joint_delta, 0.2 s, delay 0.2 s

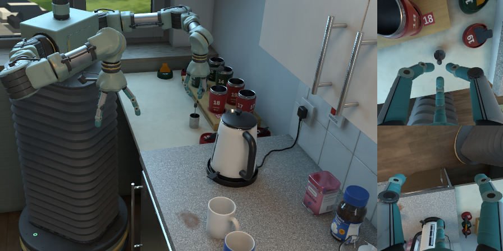R joints 107 56 -83 108 -125 135 95, 439 -300 1124, 0 0 -100, 0 100 0, 142, tips 0 -82 147, 71 41 147, -71 41 147. L joints 99 33 -95 89 -118 108 -13, 547 176 1012, 0 0 -100, 83 -56 0, 28, tips 0 22 147, 19 -11 146, -19 -11 146. Torso joints 381. Base. Camera 1125 -1365 1827, -31 80 -51, 91 40 6

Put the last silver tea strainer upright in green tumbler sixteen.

L482501499503493484510499i500500500m500500500 B500500500
